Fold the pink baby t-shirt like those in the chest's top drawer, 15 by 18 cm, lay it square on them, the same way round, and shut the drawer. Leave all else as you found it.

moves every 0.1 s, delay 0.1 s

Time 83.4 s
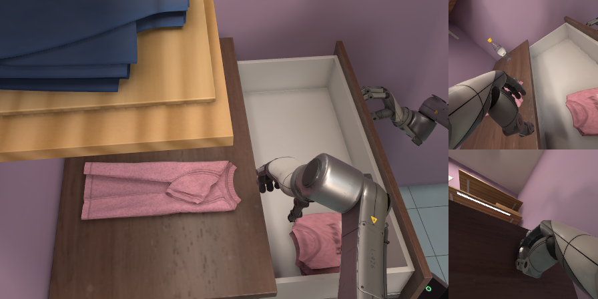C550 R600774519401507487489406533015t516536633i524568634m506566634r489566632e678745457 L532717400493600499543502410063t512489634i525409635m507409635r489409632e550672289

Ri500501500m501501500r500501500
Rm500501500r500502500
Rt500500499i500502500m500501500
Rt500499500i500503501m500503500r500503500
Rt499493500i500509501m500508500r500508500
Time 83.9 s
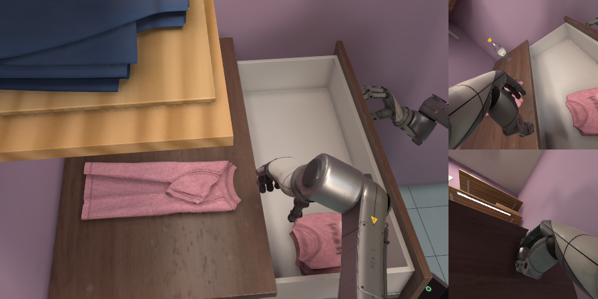C550 R600774519401507487488406533019t516533633i524569634m507568634r489568632e678745457 L532717400493600499543502410063t512489634i525409635m507409635r489409632e550672289

Rt498487500i500515501m499514500r500511500
Rt498486501i500520501m499513501r500511500
Rt499492501i500518500m500507501r500509500
Ri500515500
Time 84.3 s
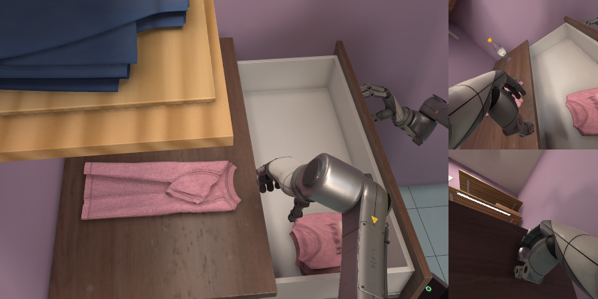C550 R600774519401507487489406533046t514520634i524583635m506582635r489580632e678745457 L532717400493600499543502410063t512489634i525409635m507409635r489409632e550672289

hold
Ri501506500
Ri501503500
Ri501501500m499500500
Ri501500501
Ri501498501m499501500
Ri500497501
R505499499i500496500
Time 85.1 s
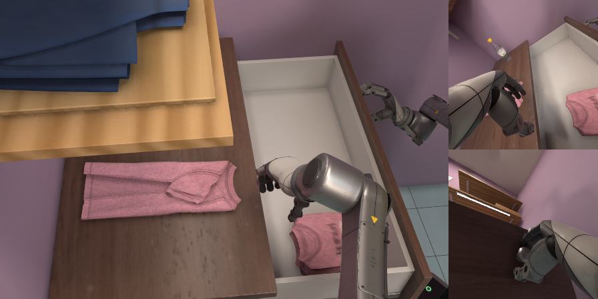C550 R600773519401507487489406533052t513519634i525592635m506582635r489583632e678745457 L532717400493600499543502410063t512489634i525409635m507409635r489409632e550672289

R511498500i500496500m501500500
R516498501i500496500
R517498501i500496500
R517498501i500496500
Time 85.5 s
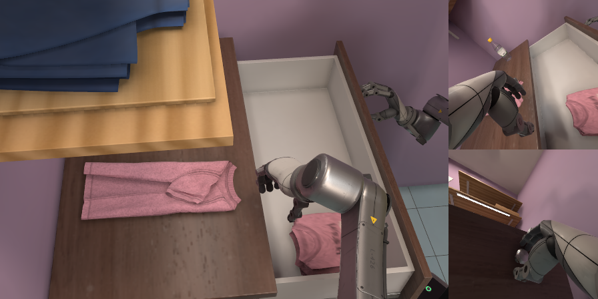C550 R604773519401507487489406533050t513519634i525587635m507583635r489583632e679744457 L532717399493600499543502410063t512489634i525409635m507409635r489409632e550672289

R515498501i500497500
R510499501i500498500
hold
hold
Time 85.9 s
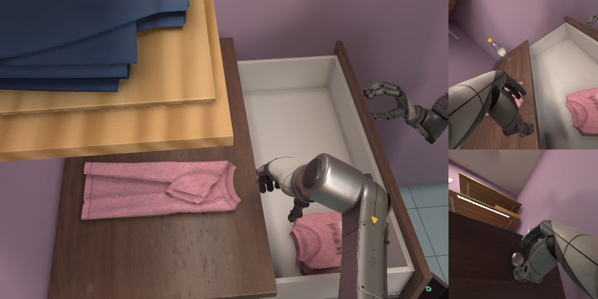C550 R610773520401508487488406533048t513519634i525583636m507583635r489583632e682743457 L532717400493600499543502410063t512489634i525409635m507409635r489409632e550672289

hold
R500482501502499498500t501503500i500497500m500497500r500496500 Lt501497500i500503500m500503500r500503500
R499466503504498496500t501505500i500495500m500495500r500494500 L501499499t501493500i500507500m500507500r500506500
R500459504505498496500i500495500m500495500e523489495 Lt502490500i500510500m500510500r500509500
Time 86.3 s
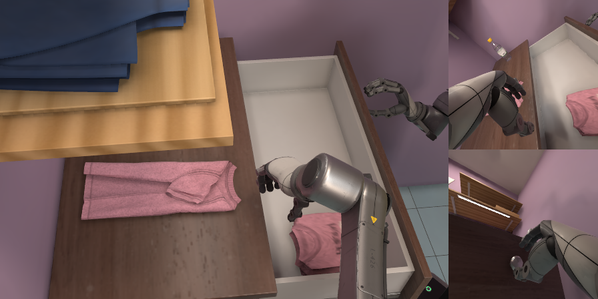C550 R609768521401510486486406531045t514520634i525581636m507582635r489581632e683743456 L532717400493600499543502410061t512487634i525411635m507411635r489410632e550672289

R500459504506498496500t500504500i500498500m500499500 Lt502490500i500511500m500511500r500511500
R499459504506498496500t501512498i499493499m500497499 Lt500496500i500502500m500501500r500506500
R497460504505498496500t500501500i500499500m500499500 L500500500t500502500i500499500m500500501r500501500
R491462505505497495500t500498500 L497500498500498500500t500500501i500501500m500502500r500502500
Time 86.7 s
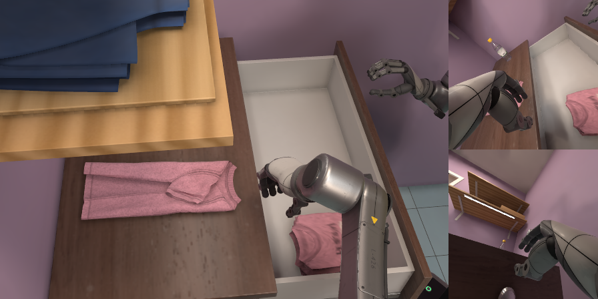C550 R608752522403518484479405523031t515529634i524575635m507577635r489577632e692738455 L532717399493600499543502410042t514478634i525420635m507419635r489421632e550672289

R485464506507497495500e513491515 L494499496500496500500t499500500i500501500m500501500
R482465506507497495500 L492499495501495500500t501491499i500505500m500502499
R481466507507497495500 L492499495501494501500t500498500i500501500m500502500
R481466507507497495500 L492499494501494501500t500497500m500501500
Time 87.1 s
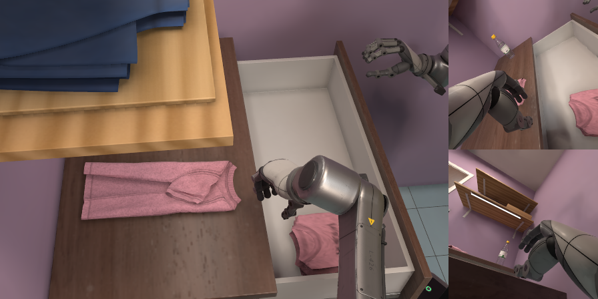C550 R602737525406528481470406513036t514525634i525577635m507577635r489577632e698734460 L529717398494600499548502412038t514476634i525422635m507421635r489422632e550673288

R481466507507497495500 L492499494500495500500t500492498i500504499m500504499
R481466506507497495500e508488531 L492500494500495500500t500498500i500501500m500501500
R479466505507497495500e507486534 L492499495501495501500t500502500
R472470499508496494500e503486537 L489499497501494501500
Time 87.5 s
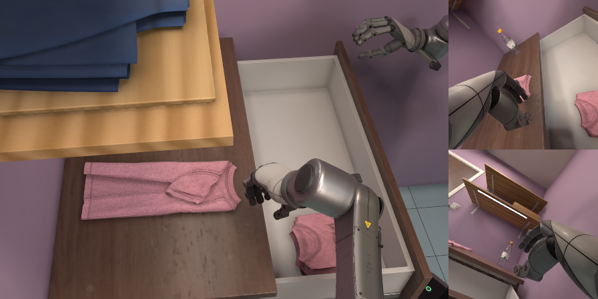C550 R593723528410537479461408501036t514525634i525577635m507577635r489577632e702730472 L525717396493600499554503416031t515471633i525424635m507424635r489423632e551673287

R464474492509495494500e498486541 L486499499500494500500
R459476489510494493500 L484500500500494500500
R458476488510494493500 L484499500501493500500
R458476488510494493500 L485499500501493500500
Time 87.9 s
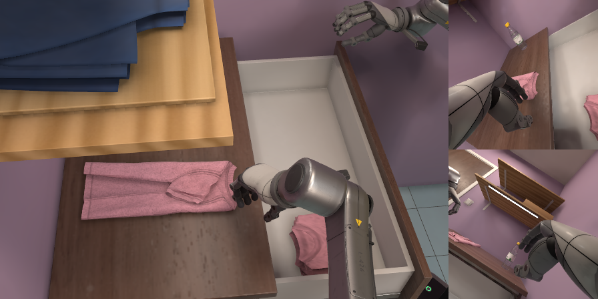C550 R578713525416549478453413486036t514525634i525577635m507577635r489577632e702723490 L519717396494600499562503421036t514476634i525423635m507423635r489423632e550674288

R459476487510494493500e484467559 L485499500500494500500
R459476487510494492500 L485499500500494500500
R459476487510495492500 L485499499501493500500
R458476487510495493500 L485499499501493500500
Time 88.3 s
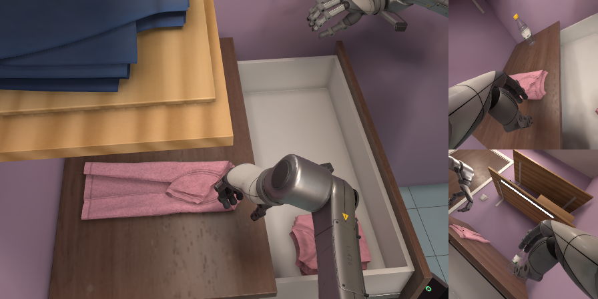C550 R560704520425562478445422469036t514525634i525577635m507577635r489577632e695709515 L512717396494600499569503428036t514476634i525423635m507423635r489423632e549675290

R459478486509494493500e462446554 L484499499501493500500
R460486480507496493500e460440548 L484500500500494500500
R462496473505498492500e457438541 L483501501500494500500
R464501468504498492500e453461529 L483501501500495500500
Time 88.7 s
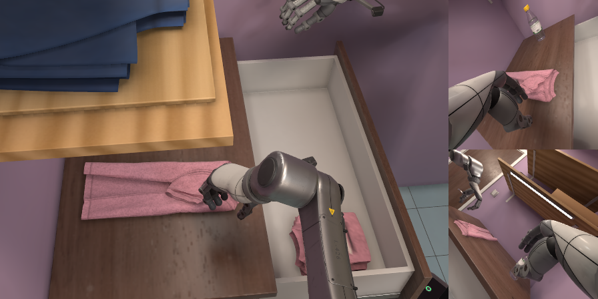C550 R543698513434572480439433457036t514525634i525577635m507577635r489577632e680687538 L504718397495600499576503435036t514476634i525423635m507423635r489423632e548675293

R465502466503498492500e448503514 L484501501501495500500
R464501467503499492500 L484501501501495499500
R463501468503499492500 L483501501500494499500
R463501469503499492500 L483501501500494500500
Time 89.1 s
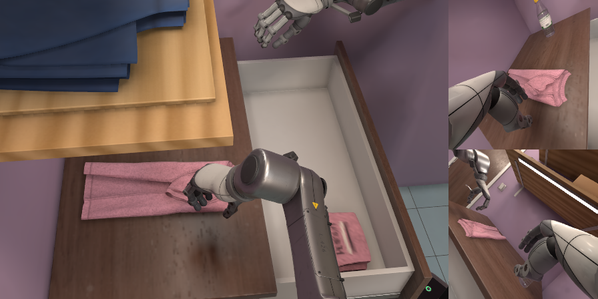C550 R528700499444581482433443452036t514525634i525577635m507577635r489577632e659682546 L497718398497600499581502441036t514476634i525423635m507423635r489423632e546676297

R464502468503499492500 L483501501501494500500
R464502468503498492500 L484501501501495500500
R463501468503498492500 L484500500500495500500
R463501468503498492500 L483500500500495500500
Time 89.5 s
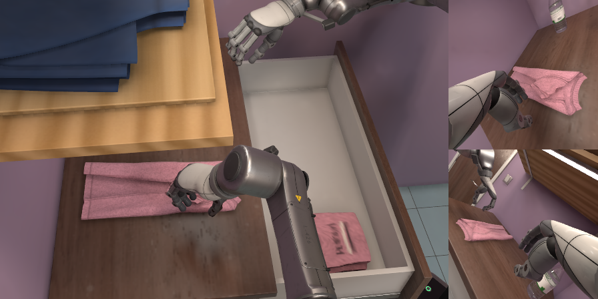C550 R512701486456588484428454448036t514525634i525577635m507577635r489577632e633687545 L489719398498600500585501448036t514476634i525423635m507423635r489423632e544676301

R463502467503499492500e436511481 L483501501501495500500e495498512
R462506469503500493500 L481502502501495500500
R462511471502502493500 L479502502501496500500
R462514472501503493500 L479502503501497500500
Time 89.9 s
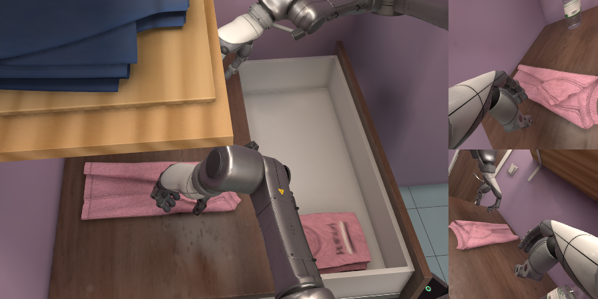C550 R497704474466593487424465446036t514525634i525577635m507577635r489577632e608690539 L481720399499600500589501454036t514476634i525423635m507423635r489423632e543676306

R462514472502503493500 L479502502501497501500
R462514472502503493500 L479502503501497501500
R462514472502504493500 L478502502501496500500
R462514472502504493500 L478502502501496500500
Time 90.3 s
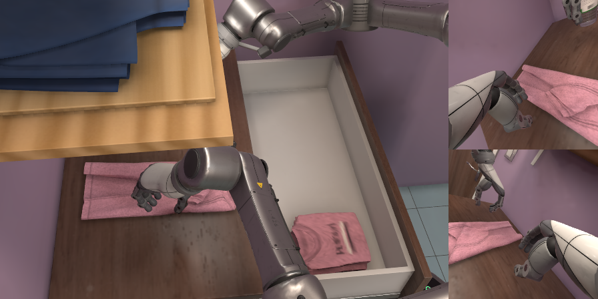C550 R481711463477597490418475449036t514525634i525577635m507577635r489577632e588694527 L471722401499600501591501458036t514476634i525423635m507423635r489423632e541676311

R463514472502503493500 L478502502501497501500
R463514472502503493500 L479502503501497501500
R463514472502503493500 L479502503501497501500
R462514472502504493500 L479502503501497500500
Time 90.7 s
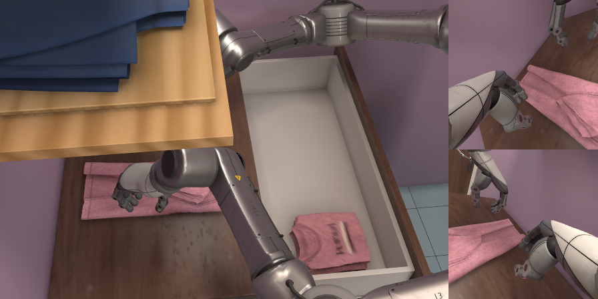C550 R465717451487599492413485452036t514525634i525577635m507577635r489577632e570693511 L461723403500600502593501463036t514476634i525423635m507423635r489423632e539676319

R462514472502504493500 L478502502501496500500e495496524
R463514472502503494500 L478502502501496501500e495494524
R466513474502503494500 L481502502500497501500e497497524
R479507483 L489500501
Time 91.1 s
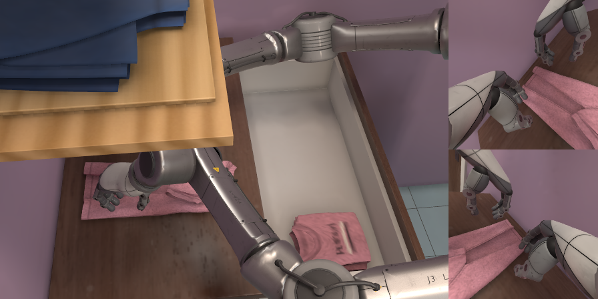C550 R449724441498600495410496456036t514525634i525577635m507577635r489577632e555688491 L451725404500600503594501467036t514476634i525423635m507423635r489423632e537674327

hold
R502499499 L502498500
hold
hold
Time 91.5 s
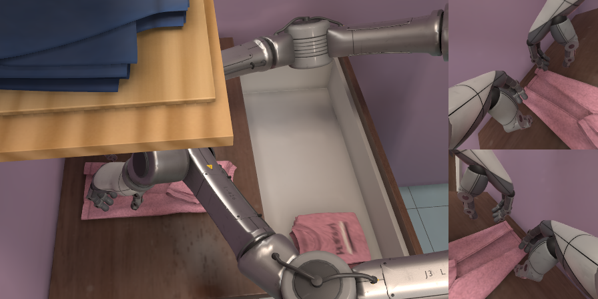C550 R445725438500600496410498457036t514525634i525577635m507577635r489577632e550685483 L449725404500600503595501468036t514476634i525423635m507423635r489423632e537674330

hold
R501500499
L501500500
R502499500
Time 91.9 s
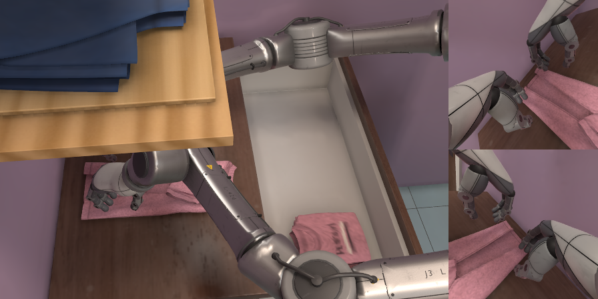C550 R445725438500600496410498457036t514525634i525577635m507577635r489577632e550685483 L449725404500600503595501468036t514476634i525423635m507423635r489423632e537674331

hold
hold
hold
B503500500
B511500500
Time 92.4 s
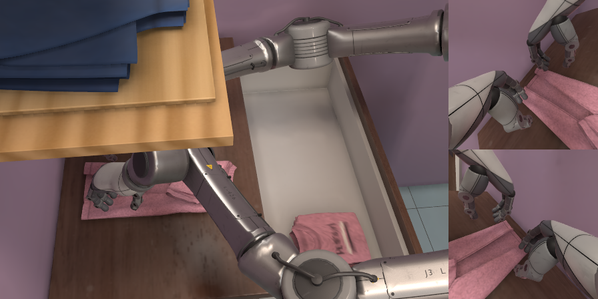C550 R445725438500600496410498457036t514525634i525577635m507577635r489577632e550685483 L449725404500600503595501468036t514476634i525423635m507423635r489423632e537674331

B521500500
B529500500
B532500500
B529500499
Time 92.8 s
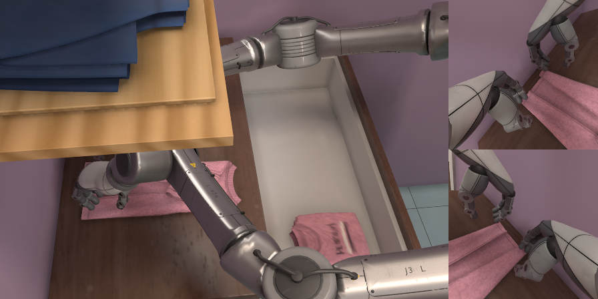C550 R436725438500600496410498457036t514525634i525577635m507577635r489577632e542685482 L440726405500600503595501468036t514476634i525423635m507423635r489423632e529674332

B520500499
hold
hold
hold
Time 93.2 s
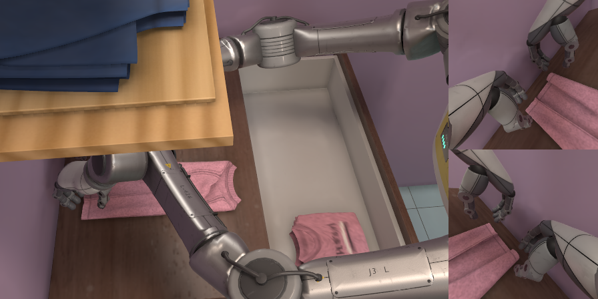C550 R428726439500600496410498457036t514525634i525577635m507577635r489577632e534685484 L432726406500600503595501468036t514476634i525423635m507423635r489423632e520674331

hold
hold
hold
hold
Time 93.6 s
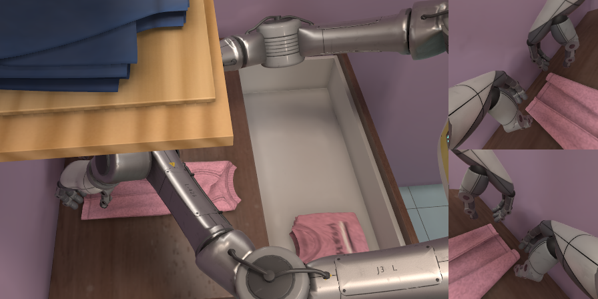C550 R429725439500600496410498457036t514525634i525577635m507577635r489577632e534685483 L433726405500600503595501468036t514476634i525423635m507423635r489423632e521674332

hold
hold
hold
R501500499
